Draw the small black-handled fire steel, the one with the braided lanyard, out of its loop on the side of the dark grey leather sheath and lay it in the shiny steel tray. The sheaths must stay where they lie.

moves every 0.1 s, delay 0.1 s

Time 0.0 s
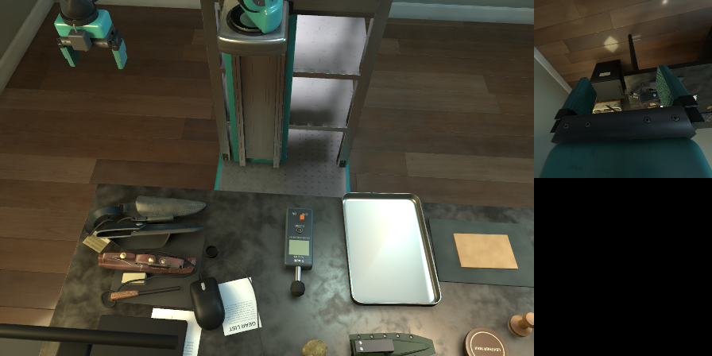C556 R409656436500600500600500494094e460555465

hold
R501501496500497501500
R503502490499493503496
R505503483499489505500
R506503478499486507497
R507504474500483508500
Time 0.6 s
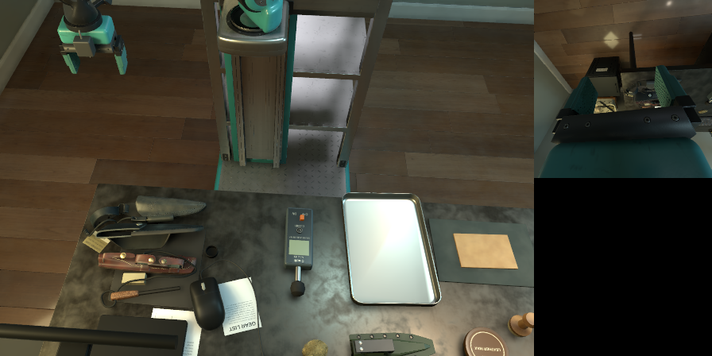C556 R411658430494600498599506509087e462555462

R508504473500482508496
R507505473500482508500
R507505474501483509496
R507505474502483509500
R507504475502483508497
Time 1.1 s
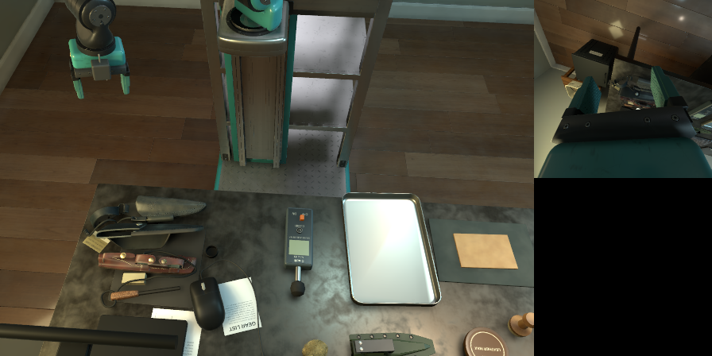C556 R415660416479598496589521541079e465555455

R507504474502483509500
R508504473503483509496
R508504474503483509500
R507504474503484509496
R507504473504484509500
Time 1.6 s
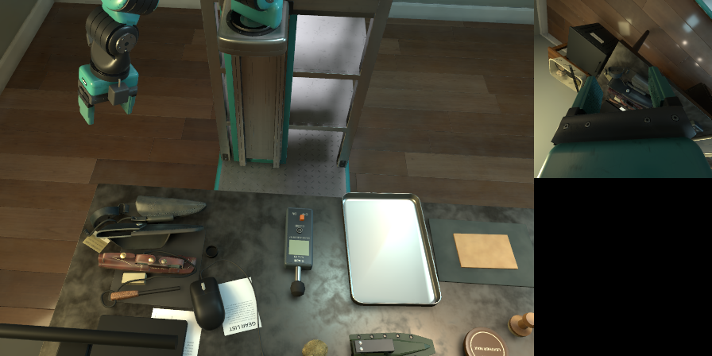C556 R419662402465593492567531567068e469558447

R507505473505484509497
R508504474506484510500
R508504474506484510496
R507504474506485509500
R506505474506485509496
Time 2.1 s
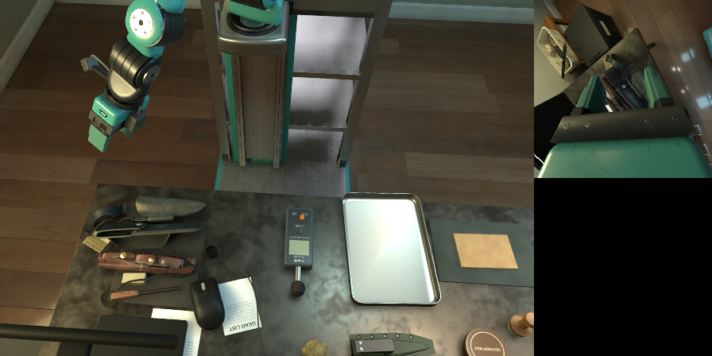C556 R423665387452587489538532587061e473563436

R507507474507485510500
R506510475508485511497
R504513478508486510500
R503516480508486510496
R502520482508486510500
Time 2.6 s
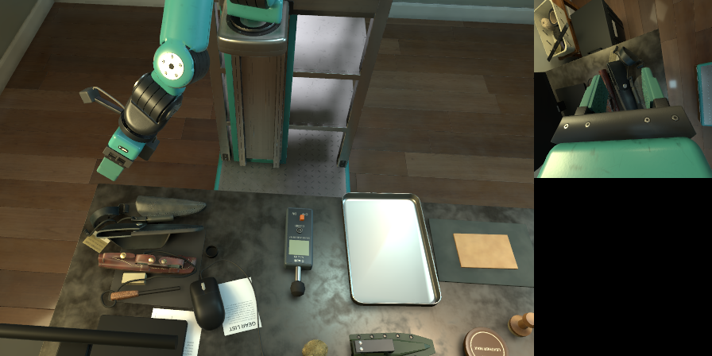C556 R426671375440579486507523597050e477571423

R500523485509486510500
R497523490509488510500
R496523493509489510500
R496520496508491508500
R497515498505494505500
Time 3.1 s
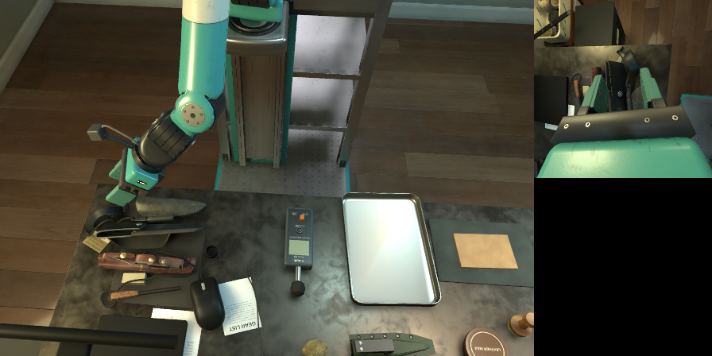C556 R424683369430570484483506598050e479584412

R499509499502497503500
hold
R500500500
hold
hold
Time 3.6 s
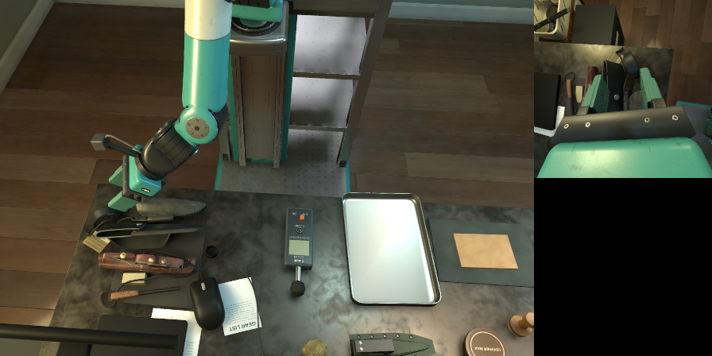C556 R424685369429568483480503598050e479587410

R500502500500500500462
R500513498498500499500
R500525495496501499500
R499531495495501499500
R499529496496501499500
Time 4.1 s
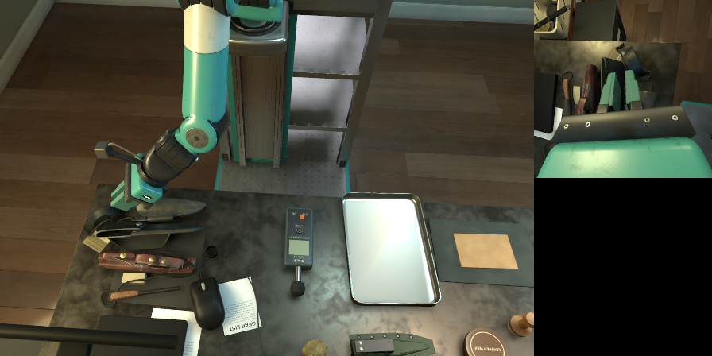C556 R424694367429568481481508598012e477594406

R498522497
R498514499499500500500
R498509501
R499506501
R500503501
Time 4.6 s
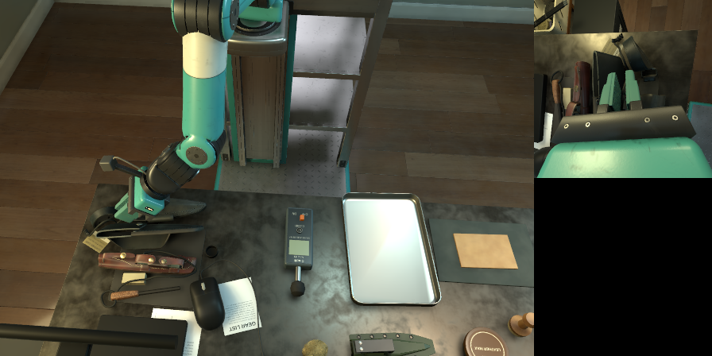C556 R423702367430568479481510598012e476600403

hold
hold
R500499500500500500488
hold
R500500500
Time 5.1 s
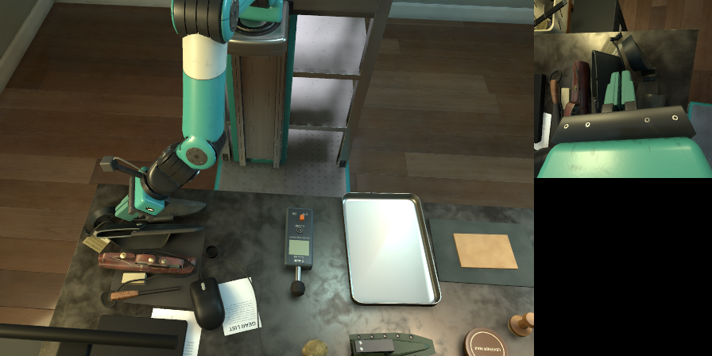C556 R423702367430568479481510598002e476600403

hold
hold
hold
R497500499
R495500499502499501500
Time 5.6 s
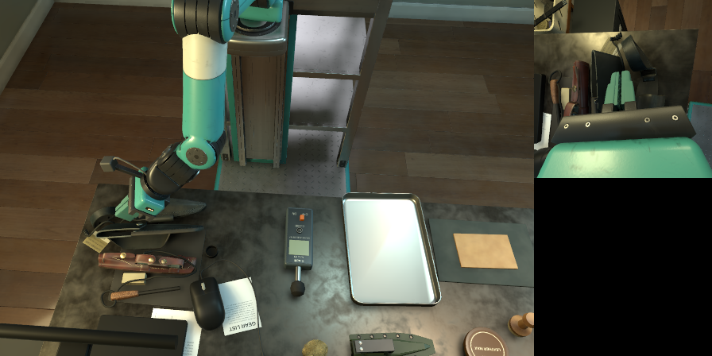C556 R423702367430568479481510598002e476600403

R492499498505498501500
R491499497507497501500
R489499497509497502500
R489500496510496502500
R489500497507497502500
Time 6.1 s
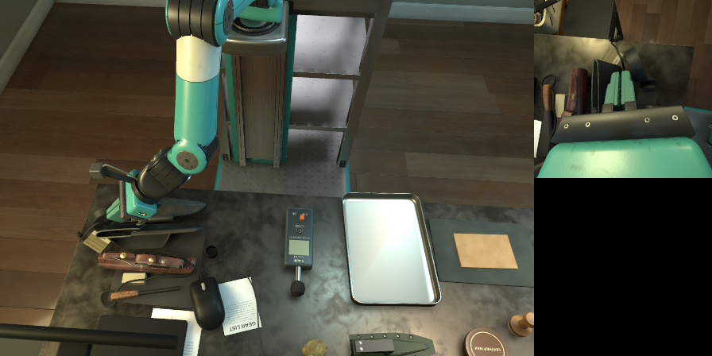C556 R418702365429568485476496597002e473602403

R490499498504498501500
R491498497
R492498497
R493498498
R493496498
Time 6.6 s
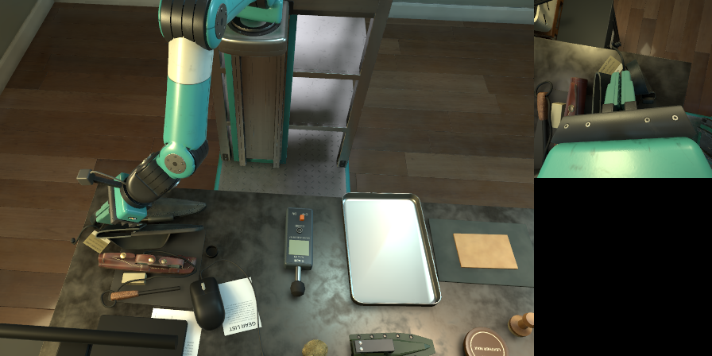C556 R413701364428568486474493596002e470603403

R494493498
R494491499
R495489499
R496487499
R497479499
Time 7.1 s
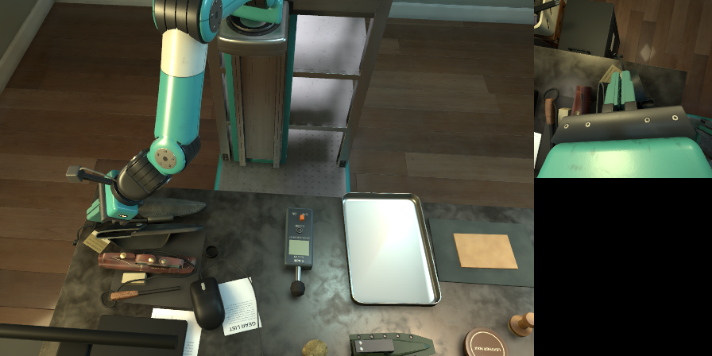C556 R410696363428568486474493596002e469600405

R497471500
R499463501
R502459501
R505462501
R506472500
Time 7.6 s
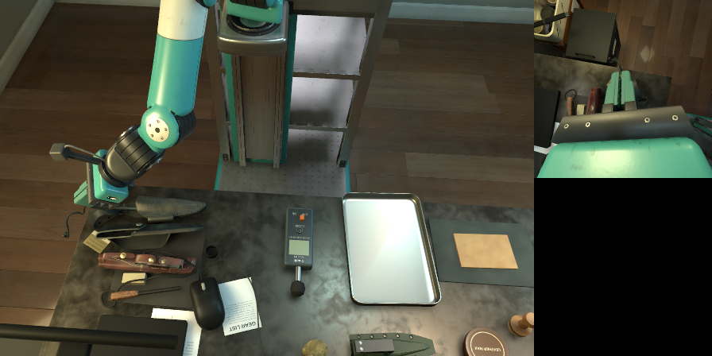C556 R410678363428568486474493596002e471586412

R504485500
hold
hold
hold
hold
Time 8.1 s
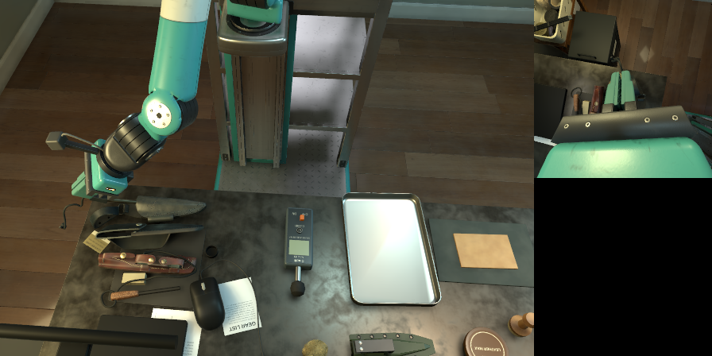C556 R411674363428568486474493596002e472584413

hold
hold
R500499500
hold
hold
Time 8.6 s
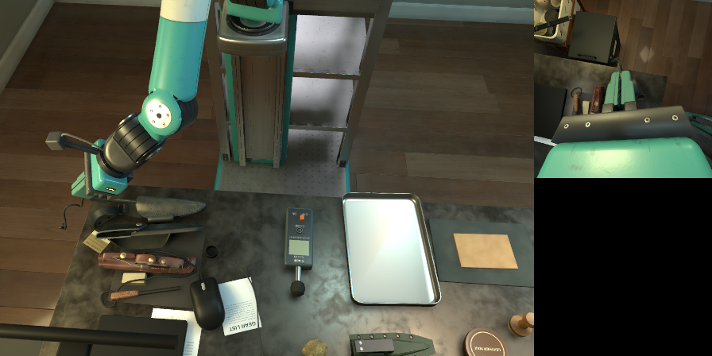C556 R411674363428568486474493596002e472584413

R500500500
R508500499500499500500
R521500498500497499500
R536500497500495498500
R547500497501494498500
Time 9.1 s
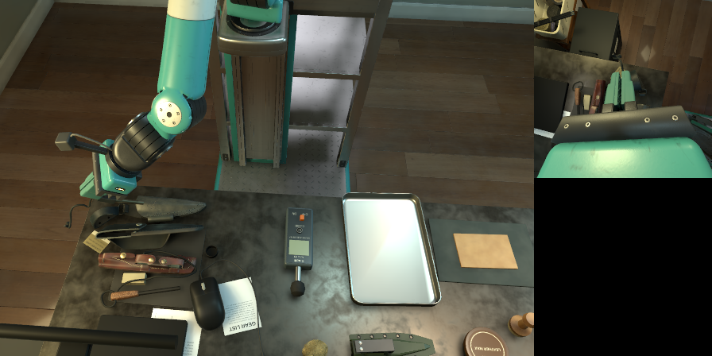C556 R419674363430569483470493595002e477582414

R556500496501493498500
R557500496501493497500
R556501496501492497500
R555501495501492497500
R556501495501492498500
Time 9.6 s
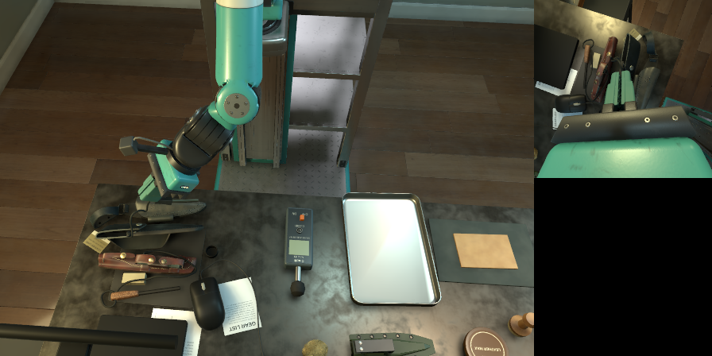C556 R449674361436572475457493590002e493577416

R557500496501492498500
R556500496501492498500
R556500496500492497500
R557501495500492498500
R556500495500492498500
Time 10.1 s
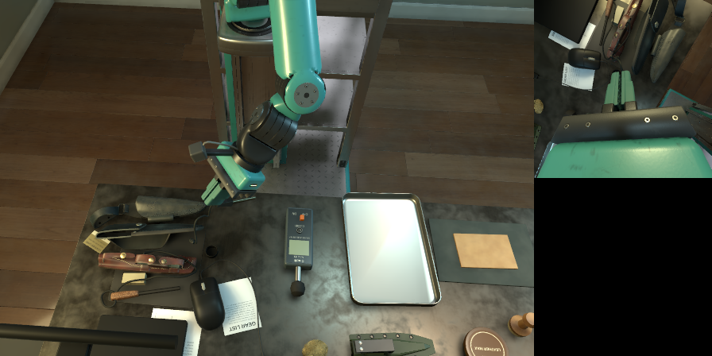C556 R480674359443575466444494583002e510576419

R557500495501492498500
R557500496500492498500
R557501496500492498500
R555500496500492498500
R556500495500492499500
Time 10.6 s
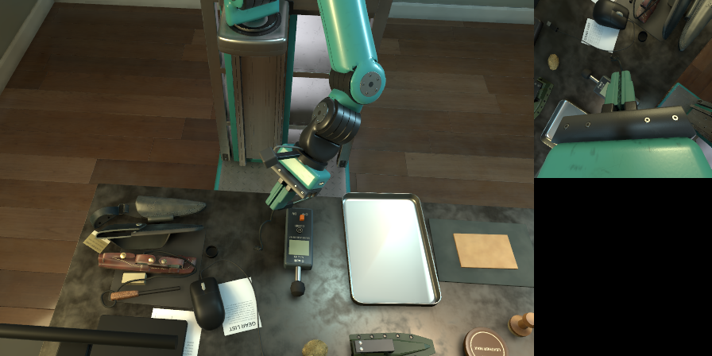C556 R511674357451577459432496573002e524578424

R557500496500492499500
R556500496500492499500
R557500496499492498500
R555502496499492498500
R556504496499492499500
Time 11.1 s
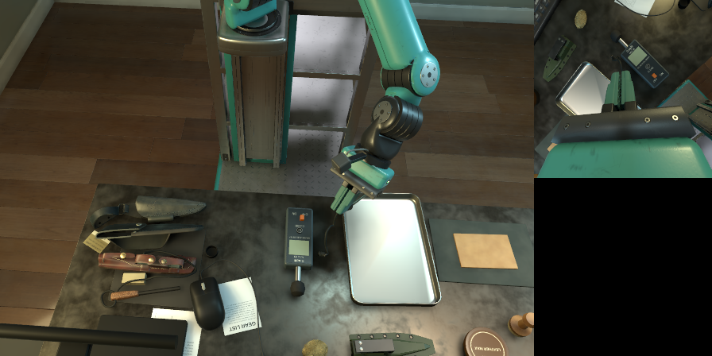C556 R541674356459577452422498563002e538584427

R552513496499492499500
R545526497499492499500
R534536497499492499500
R520539498499493499500
R508536499499494499500
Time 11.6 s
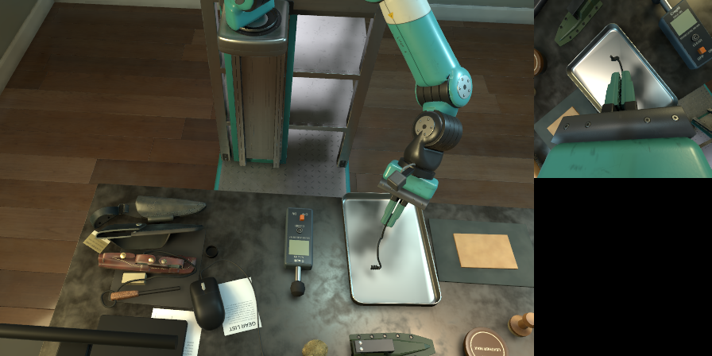C556 R562688354467577445414500551002e550598427

R502531500
R500524500500498500500
R500520500
R500517500
R499513500
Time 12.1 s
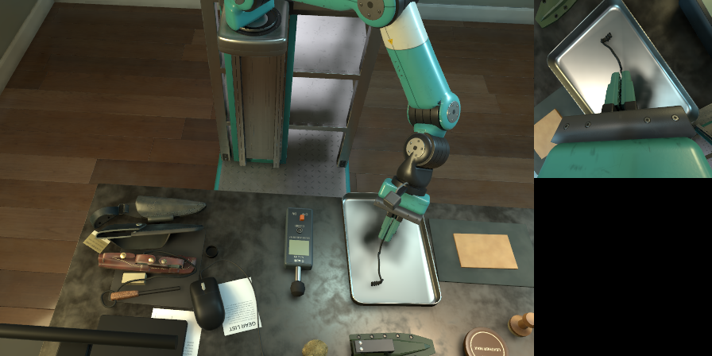C556 R563702354469577444412500548002e552607424

R499509500
hold
hold
hold
hold
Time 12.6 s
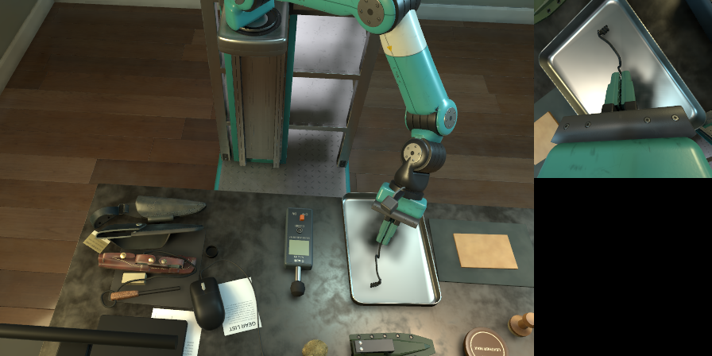C556 R563704354469577444412500548002e552609424

hold
R500500500500500500520
hold
hold
hold
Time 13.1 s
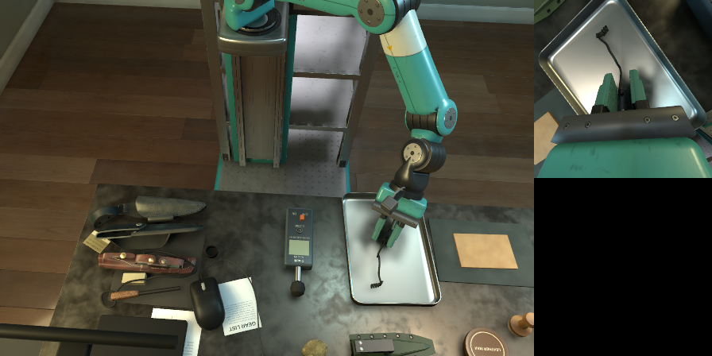C556 R563704354469577444412500548022e552609424

R501496501500500500508
R502490502
R503479505500500500520
R504468508
R506459510500500500510
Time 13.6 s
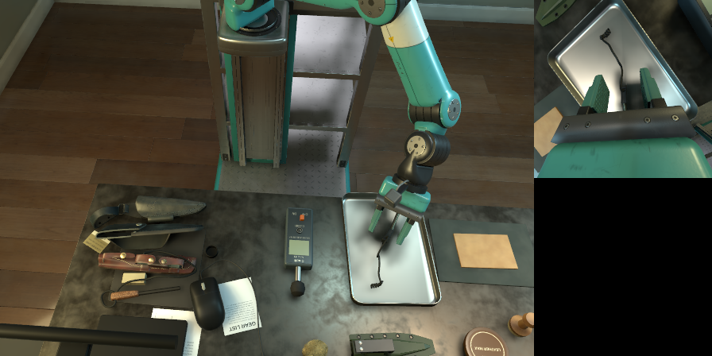C556 R564695356469577444412500548050e552602427

R506456511
R505461510
R504471508
R503483505
hold
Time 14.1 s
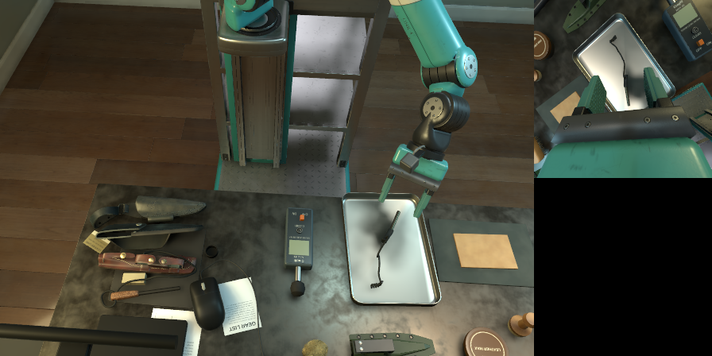C556 R566678361469577444412500548059e549589434

hold
hold
hold
hold
hold
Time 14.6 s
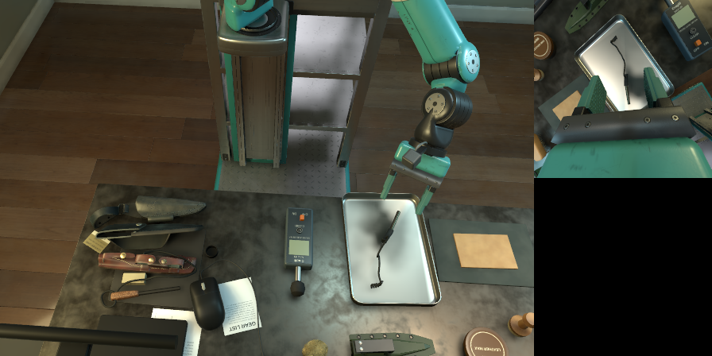C556 R566677361469577444412500548059e549589434

hold
hold
hold
hold
hold
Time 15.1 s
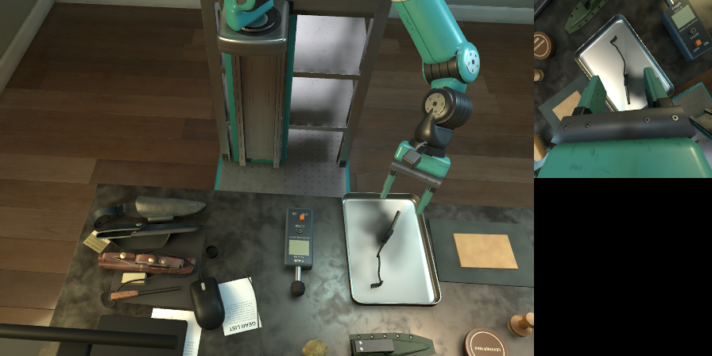C556 R566677361469577444412500548059e549589434

hold
hold
hold
hold
hold
